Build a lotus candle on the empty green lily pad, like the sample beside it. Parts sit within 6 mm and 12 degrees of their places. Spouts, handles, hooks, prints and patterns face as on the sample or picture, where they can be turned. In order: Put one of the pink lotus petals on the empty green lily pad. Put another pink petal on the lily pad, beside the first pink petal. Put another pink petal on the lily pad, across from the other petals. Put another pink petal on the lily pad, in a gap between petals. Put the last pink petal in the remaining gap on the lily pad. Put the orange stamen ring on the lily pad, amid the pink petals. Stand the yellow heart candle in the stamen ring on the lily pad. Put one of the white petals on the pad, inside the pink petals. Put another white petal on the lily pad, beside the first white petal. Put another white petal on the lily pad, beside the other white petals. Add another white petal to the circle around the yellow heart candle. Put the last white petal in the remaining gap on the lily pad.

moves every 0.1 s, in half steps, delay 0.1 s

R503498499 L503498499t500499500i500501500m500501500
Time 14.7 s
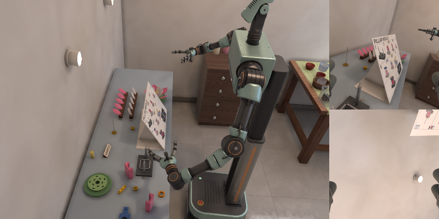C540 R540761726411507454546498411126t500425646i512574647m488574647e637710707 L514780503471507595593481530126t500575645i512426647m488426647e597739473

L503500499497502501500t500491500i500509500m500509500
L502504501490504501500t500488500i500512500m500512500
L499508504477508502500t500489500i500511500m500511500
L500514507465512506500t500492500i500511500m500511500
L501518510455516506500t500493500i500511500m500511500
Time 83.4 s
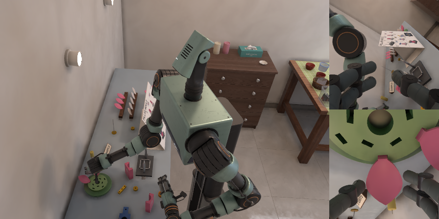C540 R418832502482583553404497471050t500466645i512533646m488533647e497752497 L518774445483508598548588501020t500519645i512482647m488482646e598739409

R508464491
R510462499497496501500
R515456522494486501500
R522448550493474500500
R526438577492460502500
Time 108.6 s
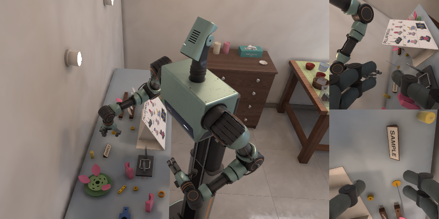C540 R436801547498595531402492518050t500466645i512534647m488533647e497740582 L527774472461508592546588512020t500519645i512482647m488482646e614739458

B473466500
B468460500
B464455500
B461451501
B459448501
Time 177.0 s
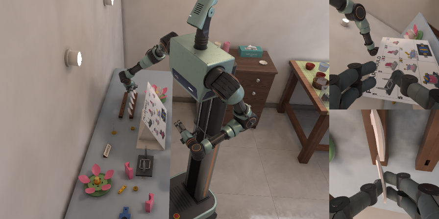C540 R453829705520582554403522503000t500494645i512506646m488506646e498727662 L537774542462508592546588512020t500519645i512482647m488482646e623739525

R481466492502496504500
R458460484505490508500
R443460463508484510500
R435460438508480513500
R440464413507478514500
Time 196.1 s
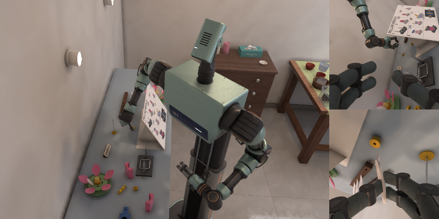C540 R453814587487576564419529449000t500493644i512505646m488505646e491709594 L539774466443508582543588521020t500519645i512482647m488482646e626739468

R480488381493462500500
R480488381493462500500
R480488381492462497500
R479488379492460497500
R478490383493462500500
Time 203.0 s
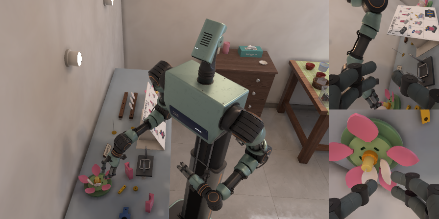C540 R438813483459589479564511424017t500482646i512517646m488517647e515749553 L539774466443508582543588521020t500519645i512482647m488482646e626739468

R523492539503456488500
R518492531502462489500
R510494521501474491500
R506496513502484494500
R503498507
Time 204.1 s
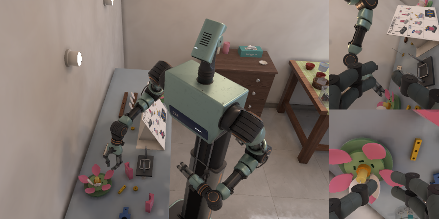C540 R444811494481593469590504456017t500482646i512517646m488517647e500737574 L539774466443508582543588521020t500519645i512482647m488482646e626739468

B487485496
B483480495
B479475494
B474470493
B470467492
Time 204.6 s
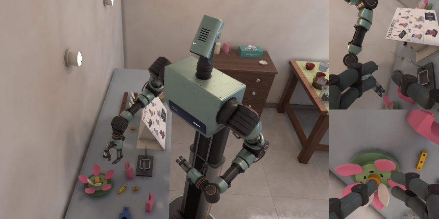C540 R443811506480593470589504455017t500482646i512517646m488517647e501737586 L538774477444508583543588521020t500519645i512482647m488482646e625739478

B468463491
B465459490
B461455489
B458453488
B457451488
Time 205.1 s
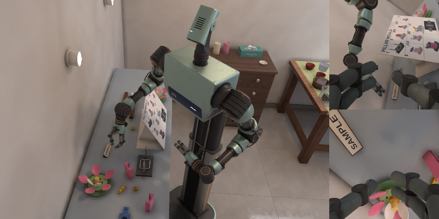C540 R443811538479593471587504452017t500482646i512517646m488517647e503737616 L536774505447508585544588519020t500519645i512482647m488482646e623739504

B455449487
B454447487
B452445486
B452444487
B453445487
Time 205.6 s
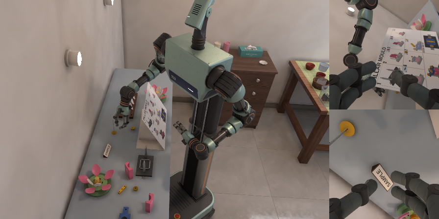C540 R444811581478593471585504447017t500482646i512517646m488517647e508737656 L536774544451508587545588517020t500519645i512482647m488482646e623739538

B451444486
B452446486
B453447487
B456449488
B457451488
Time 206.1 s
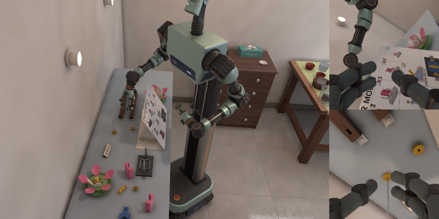C540 R447811622477593472582504444017t500482646i512517646m488517647e515737697 L537774581455508589545588515020t500519645i512482647m488482646e624739574

B460454489
B462457489
B465460490
B468463491
B472467492
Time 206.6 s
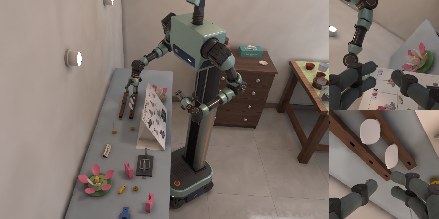C540 R452811664475593473580504440017t500482646i512517646m488517647e523737731 L540774619459508591546588513020t500519645i512482647m488482646e626739604

B476472493
B480476494
B484481495
B488486497
B492491498
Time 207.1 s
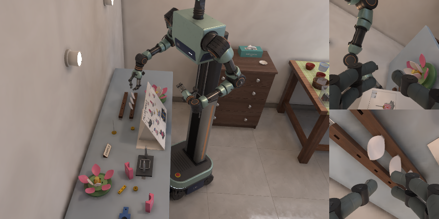C540 R456811686475593474578504438017t500482646i512517646m488517647e528737752 L542774639462508592546588511020t500519645i512482647m488482646e628739621

hold
hold
hold
R497500498499492497500
R494500506497482493500
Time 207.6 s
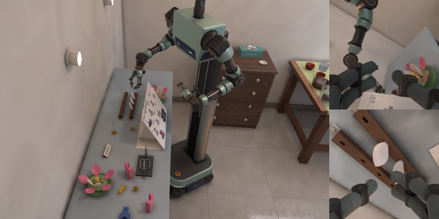C540 R456811689475593474578504438017t500482646i512517646m488517647e529737755 L543774641462508592546588511020t500519645i512482647m488482646e628739624

R488502511496470488500
R483502515495458482500
R482500520492448480500
R482498520488446478500
R484500518487452480500
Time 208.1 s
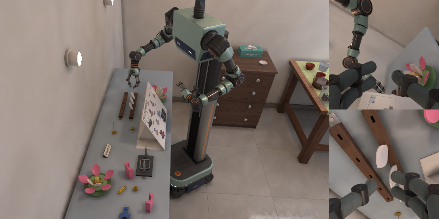C540 R453812692496594465593491465017t500482646i512517646m488517647e515733759 L543774641462508592546588511020t500519645i512482647m488482646e628739624

R488506514487462484500
R497520508491476492500
R503534499495488497500
R505534496498494499500
R503526495
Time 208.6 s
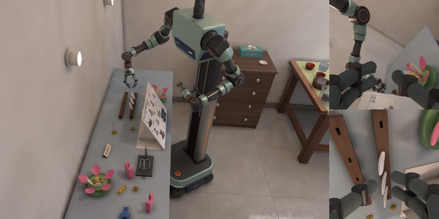C540 R451816695519589458597478495017t500482646i512517646m488517647e507736753 L543774641462508592546588511020t500519645i512482647m488482646e628739624

R502514497
R502508497
hold
hold
hold
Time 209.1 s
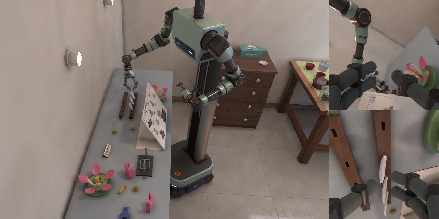C540 R451820694519589459597477496017t500482646i512517646m488517647e507739749 L543774641462508592546588511020t500519645i512482647m488482646e628739624

R503498499
hold
R504498501
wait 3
R497512493
R494524487498498499500
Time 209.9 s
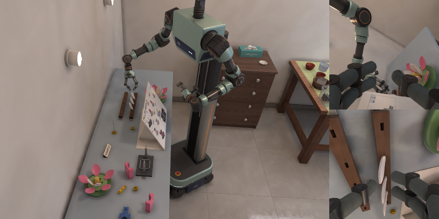C540 R452820694519589459597477496017t500482646i512517646m488517647e508739749 L543774641462508592546588511020t500519645i512482647m488482646e628739624

R498526484
R503524488
R505522492
R504518493
R504514493
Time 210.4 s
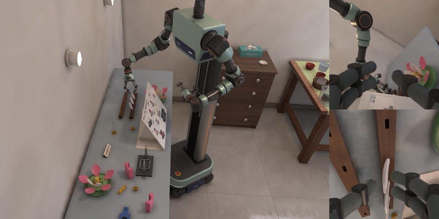C540 R452827692520589458597477497017t500482646i512517646m488517647e507743743 L543774641462508592546588511020t500519645i512482647m488482646e628739624

R503510495
R502504497
hold
hold
Rt500505500i500497500m500496500
Ri500496500m500495500
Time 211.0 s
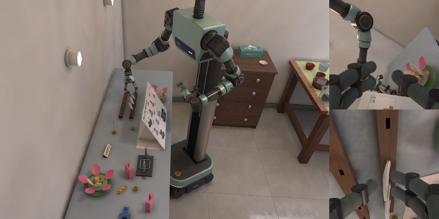C540 R452830691520589458597477497017t500482646i512517646m488517647e508744740 L543774641462508592546588511020t500519645i512482647m488482646e628739624

Rt500506500i500496500
Rt500506500i500496500m500495500
Rt500505500i500496500m500495500
Rt500505500i500496500m500495500
Rt500501500i500496500m500499500
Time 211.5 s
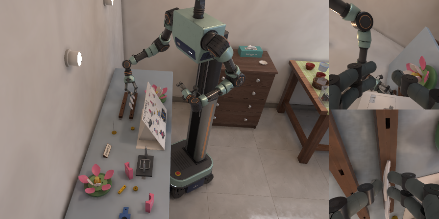C540 R452830691520589458597477497005t500490646i512512646m488511647e508744740 L543774641462508592546588511020t500519645i512482647m488482646e628739624

Rt500505498i500498499m500497499
Rt500513493i500492496m500490495
Rt500521488i500486493m500483492
Rt500523487i500483492m500481491
R501492498
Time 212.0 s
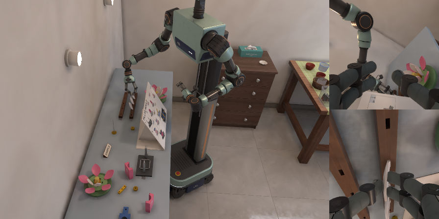C540 R452830691520589458597477497001t500492645i512510646m488509647e508744741 L543774641462508592546588511020t500519645i512482647m488482646e628739624

R501484498t500521488
R502480501
R500478500
R488474500501502503500
R473474497504506505500
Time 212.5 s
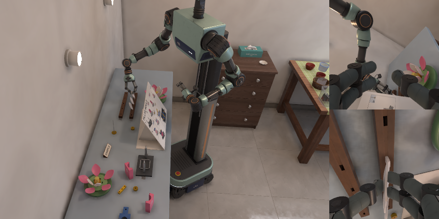C540 R452826691520589458597477497000t500493645i512510646m488509646e508743743 L543774641462508592546588511020t500519645i512482647m488482646e628739624

R456472488508510510500
R444470476508514513500
R452462459508518513500
R470454444508520513500
R494442432506522509500
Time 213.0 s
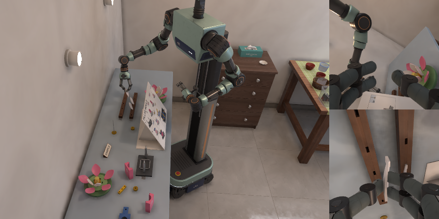C540 R441820687509592462598485488000t500493645i512510646m488509646e505743741 L543774641462508592546588511020t500519645i512482647m488482646e628739624

R515434426504522505500
R524438434502518504500
R522450448502514504500
R517464463502512501500
R510476478500508500500
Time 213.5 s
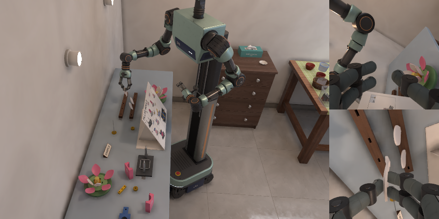C540 R441805670497594466595492469000t500493645i512510646m488509646e510748734 L543774641462508592546588511020t500519645i512482647m488482646e628739624

R504488491
hold
hold
hold
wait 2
B502503500
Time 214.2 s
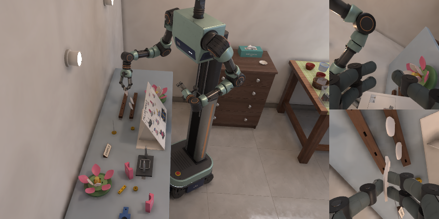C540 R443800666495594466593492465000t500493645i512510646m488509646e511749731 L543774641462508592546588511020t500519645i512482647m488482646e628739624

B506508500
B511516500
B515522500
R502498489 B519529500
B523534500
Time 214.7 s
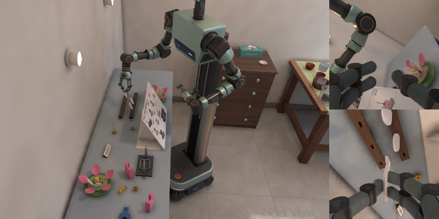C540 R443800658495594466593492465000t500493645i512510646m488509646e511749724 L542774633462508592546588511020t500519645i512482647m488482646e628739617

B528540500
B530544500
B533548501
B536552501
B537553500
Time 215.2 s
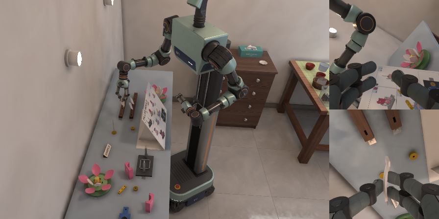C540 R441800629495594466593492465000t500493645i512510646m488509646e509749698 L540774604462508592546588511020t500519645i512482647m488482646e626739590

B538556500
B540559500
B540559500
B540559500
B541560501
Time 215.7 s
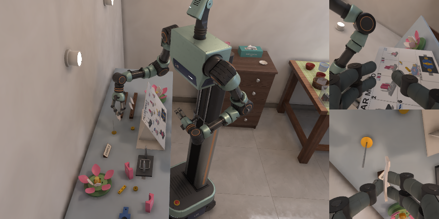C540 R439800591495594466593493465000t500493645i512510646m488509646e507749661 L538774566462508592546588512020t500519645i512482647m488482646e624739554

B540557501
B538555500
B536553500
B534549500
B530544500
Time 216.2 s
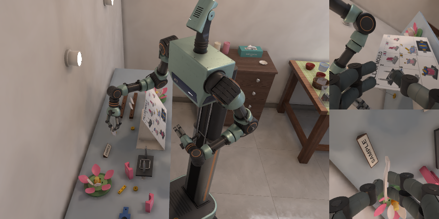C540 R436800554495594466593492465000t500493645i512510646m488509646e505749623 L536774529462508592546588512020t500519645i512482647m488482646e622739516

B526539500
B524535501
B520528501
B516523500
B512518500
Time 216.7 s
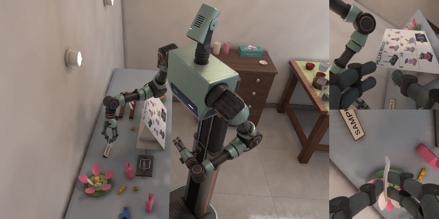C540 R435800531495594466593493465000t500493645i512510646m488509646e503749599 L535774506462508592546588512020t500519645i512482647m488482646e621739492

B507511500
Rt500520489i500483492m500481491
hold
hold
hold
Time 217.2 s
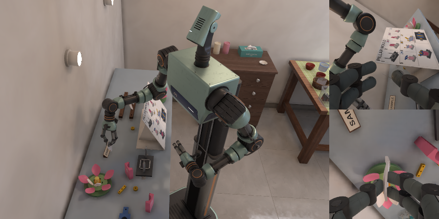C540 R435800526495594466593493465000t500493645i512510646m488509646e503749593 L535774502462508592546588512020t500519645i512482647m488482646e621739486

hold
hold
hold
hold
hold
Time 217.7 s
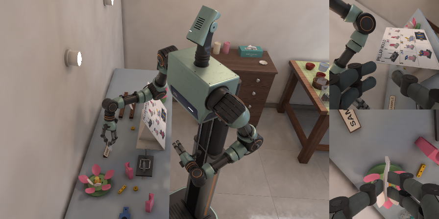C540 R435800527495594466593492465000t500493645i512510646m488509646e503749593 L535774502462508592546588512020t500519645i512482647m488482646e620739486

hold
R494502491498502499500
R485508476497506501500
R472518455496512499500
R460524438493516500500
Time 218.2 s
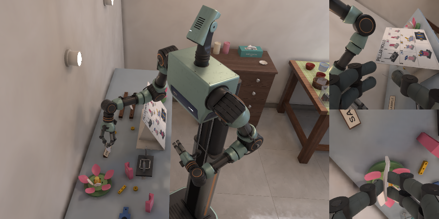C540 R433802523494593465592492462000t500493645i512510646m488509646e502750590 L535774502462508592546588512020t500519645i512482647m488482646e620739486

R448528423493520500500
R443528415494524498500
R446522414492526497500
R453516419492524497500
R462510437495518497500
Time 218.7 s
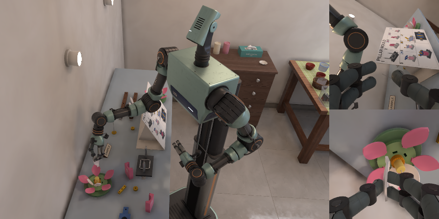C540 R418809502488591460582487445000t500493645i512510646m488509646e495752567 L535774502462508592546588512020t500519645i512482647m488482646e620739486

R473508454495512497500
R486520477
R497532493
R502532501
R502522501
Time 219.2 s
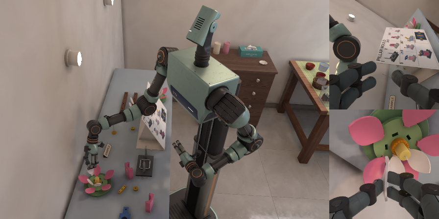C540 R413814493487590459578483440000t500493645i512510646m488509646e489750556 L535774502462508592546588512020t500519645i512482647m488482646e621739486

R502512501
hold
R502500501
hold
R502498501
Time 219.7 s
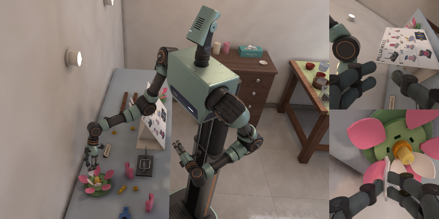C540 R413818493487590459578483440000t500493645i512510646m488509646e488749555 L535774502462508592546588512020t500519645i512482647m488482646e620739486

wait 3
R504498501
R507500500498500499500
R508500498497500498500
R507498500
R507498500498500499500
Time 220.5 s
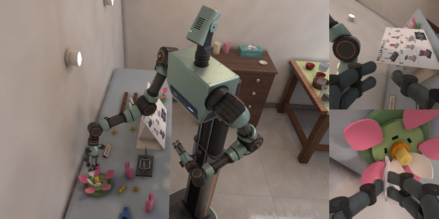C540 R414818493488590457578482440000t500493645i512510646m488509646e489749556 L535774502462508592546588512020t500519645i512482647m488482646e620739486

R507500500498500499500
R506504499498500499500
R503508499
R502514501
R502518501
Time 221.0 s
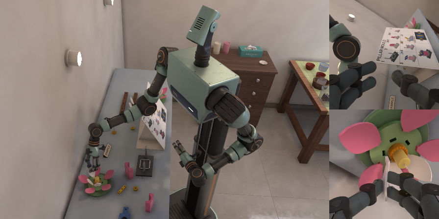C540 R415820493489589457578481440000t500493645i512510646m488509646e489750556 L535774502462508592546588512020t500519645i512482647m488482646e620739486

R502516501
R502512501500500500500
R502510501
R502508501
R502508501
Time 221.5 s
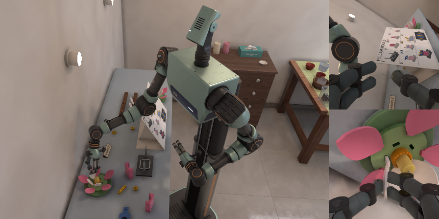C540 R414824493489589456578480440000t500493645i512510646m488509646e488749555 L535774502462508592546588512020t500519645i512482647m488482646e620739486

R502510501
R502508501
R502506501
hold
R503500499
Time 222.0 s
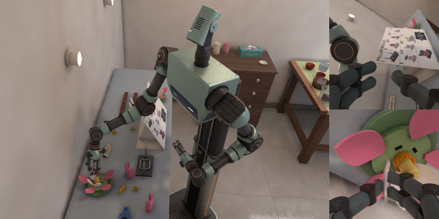C540 R414827493489589457578480440000t500493645i512509646m488509646e487749554 L535774502462508592546588512020t500519645i512482647m488482646e620739486

hold
R502498501
hold
Rt500519490m500481490
hold
R499498502
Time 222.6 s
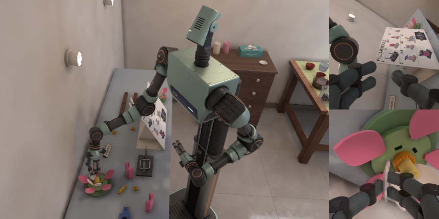C540 R414827493489589457578480440000t500493645i512509646m488509646e487749554 L535774502462508592546588512020t500519645i512482647m488482646e620739486

hold
hold
hold
Rt500510495i500491496m500490495
Rt500500499i500499500m500499500
Rt500499500i500501500m500501500
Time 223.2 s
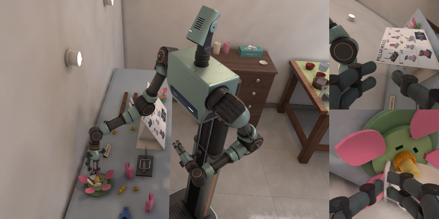C540 R414827493489589457578480440000t500492645i512509646m488509646e487748554 L535774502462508592546588512020t500519645i512482647m488482646e620739486

Rt500498500i500503500m500503500
Rt500497500i500504500m500504500
Rt500492500i500508500m500507500
Ri500506500m500505500
Ri500503500
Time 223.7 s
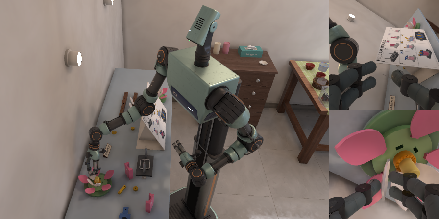C540 R414827493489589457578481440012t500485645i512515646m488515647e487748554 L535774502462508592546588512020t500519645i512482647m488482646e620739486

hold
Rm500501500
Ri500500501
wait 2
R504482505
R505466510
R506456516
R507452522
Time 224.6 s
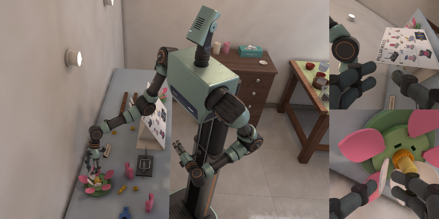C540 R414824494489589457578481440018t500482646i512517647m488517647e488749556 L534774502462508592546588512020t500519645i512482647m488482646e620739486

R512462537501508496500
R522480557503518492500
R533492584505530489500
R539498605506538487500
R544502612507542486500
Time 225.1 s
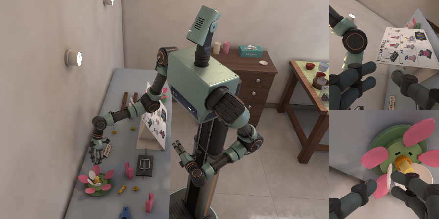C540 R419816507488591460568478430018t500482645i512517647m488517647e495752568 L534774502462508592546588512020t500519645i512482647m488482646e620739486

R544504612507542486500
R545508613507542486500
R543508609507542486500
R545508611510542485500
R545508613510544485500
